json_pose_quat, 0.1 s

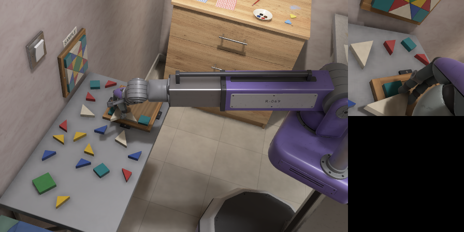R 687 256 55, 1 2 -100, 83 -56 0, 35, tips 15 20 121, 24 73 123, 6 66 122, -8 29 65, -17 31 57. Base. Camera 115 1016 1071, 29 -62 -73, -84 -53 12
{"arm": {"position": [0.687, 0.256, 0.055], "rotation": [0.007, -0.882, -0.471, -0.009], "gripper": 0.035, "thumb": [0.015, 0.020, 0.121], "index": [0.024, 0.073, 0.123], "middle": [0.006, 0.066, 0.122], "ring": [-0.008, 0.029, 0.065], "little": [-0.017, 0.031, 0.057]}, "base": [0.000, 0.000, 0.000]}

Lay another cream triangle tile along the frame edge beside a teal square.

{"arm": {"position": [0.715, 0.209, 0.055], "rotation": [0.001, -0.886, -0.464, -0.012], "gripper": 0.020, "thumb": [0.016, 0.032, 0.119], "index": [0.022, 0.063, 0.122], "middle": [0.006, 0.063, 0.121], "ring": [-0.008, 0.029, 0.064], "little": [-0.016, 0.031, 0.057]}}
